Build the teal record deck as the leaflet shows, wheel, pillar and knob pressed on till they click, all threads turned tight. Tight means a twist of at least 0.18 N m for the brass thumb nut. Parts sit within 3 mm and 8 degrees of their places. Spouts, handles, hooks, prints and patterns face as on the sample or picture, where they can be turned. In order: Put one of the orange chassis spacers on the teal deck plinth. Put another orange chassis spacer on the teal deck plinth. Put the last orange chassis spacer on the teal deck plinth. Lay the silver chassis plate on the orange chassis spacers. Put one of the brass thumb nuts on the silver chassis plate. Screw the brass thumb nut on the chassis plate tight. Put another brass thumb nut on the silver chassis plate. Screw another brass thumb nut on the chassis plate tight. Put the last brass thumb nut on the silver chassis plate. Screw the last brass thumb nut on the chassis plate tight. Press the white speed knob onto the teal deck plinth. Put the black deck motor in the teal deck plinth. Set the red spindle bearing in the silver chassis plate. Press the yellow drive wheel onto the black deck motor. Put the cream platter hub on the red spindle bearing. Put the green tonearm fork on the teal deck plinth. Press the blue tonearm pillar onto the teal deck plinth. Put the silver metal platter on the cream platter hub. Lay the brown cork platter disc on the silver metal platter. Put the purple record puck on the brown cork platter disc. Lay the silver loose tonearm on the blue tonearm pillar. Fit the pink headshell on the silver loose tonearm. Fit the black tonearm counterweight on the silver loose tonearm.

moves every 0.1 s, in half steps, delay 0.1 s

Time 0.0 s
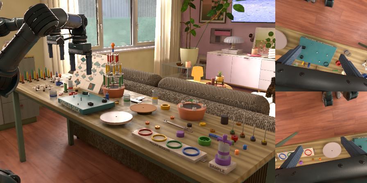C515 R438560554500600500429500570110e423503480 L384558647500600500428500569110e310515646

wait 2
R503498497500502500500
R508496492502504499500
R513494486502508499500
R518492483502510499500e493500481
R523490477503512497500e489500476
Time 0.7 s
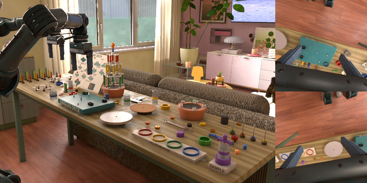C515 R441559551500600502432499574110e423503478 L384558647500600500428500569110e310515646

R526490472505516496500e490506470
R528490465506518498500e489510466
R531488461506520500500e488510464
R532490458508522500500e487514460
R533492454508524500500e487518458
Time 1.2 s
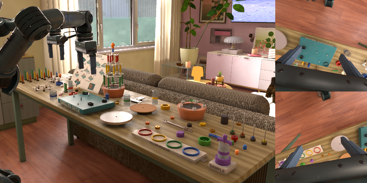C515 R449556542502600508447494584110e419506468 L384558647500600500428500569110e310515646

R534494449509524502500e486522456
R533498447509526504500e488528456
R531502446512526505500e490534455
R529508447512526505500e490538455
R528514449512526507500e491540459
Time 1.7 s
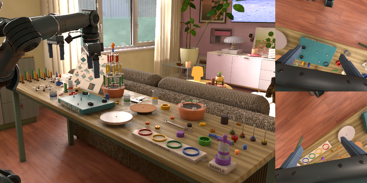C515 R457556527502598518469483594110e416515455 L384558647500600500428500569110e310515646

R524520452511524509500
R521526457511522511500
R518530466512520513500e500556469
R516534475512518513500e506558478
R514540484510516514500e508558483
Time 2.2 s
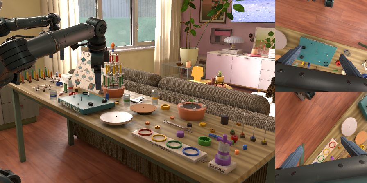C515 R463563516495595530492469595110e416530446 L384558647500600500428500569110e310515647

R511542493511514516500e512556491
R507542502509512516500e515558496
R506542513506508515500e525556508
R504540524506504513500e526550514
R504536530506502513500e528544517
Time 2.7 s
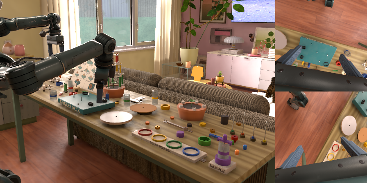C515 R465575518485591539506461592110e421545446 L384558647500600500428500569110e310515646

R502530537501500512500e530538525
R499526542499498511500e534530532
R497522544498496507500e532524535
R498514546495496505500e531516537 Le500500500
R500508546495496504500e531508539
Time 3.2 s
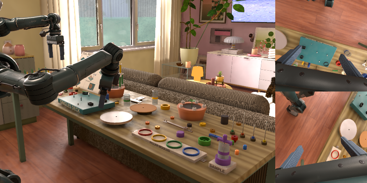C515 R465582529476589538508463593110e429553454 L384558647500600500428500569110e310515647

R502502551492494500500e533498545 Le502500499
R500500548489494499500e527492545
R500494539489496497500e523484539 Le499498498
R501492533488496495500e518478535
R504488530487498491500e518478537
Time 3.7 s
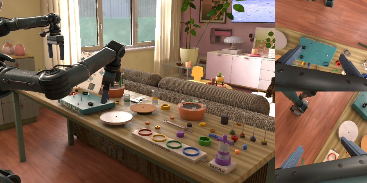C515 R465581541476593528502472596110e437550466 L384558647500600500428500569110e310515646

R505486526487498491500e516476535
R506484521487496489500e510468528
R509484516486496487500e507464527
R508484512486498487500e507468527
R509484510489498489500e504470522
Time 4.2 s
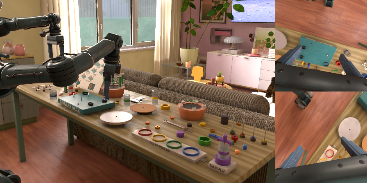C515 R467577547486598514498485599110e440541475 L384558647500600500428500569110e310515646

R510484506489496489500e501470518
R509484502489496489500e501472518
R509484502489498489500e497472513
R508486500491500490500e496474509
R508488498494500491500e498482507
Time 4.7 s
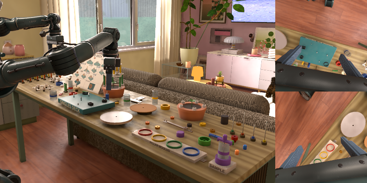C515 R470572547496600504495496600110e440533479 L384558647500600500428500569110e310515646

R506490498494498493500e498486507
R504494499495498495500e500492506
R502496499
R502498499
hold
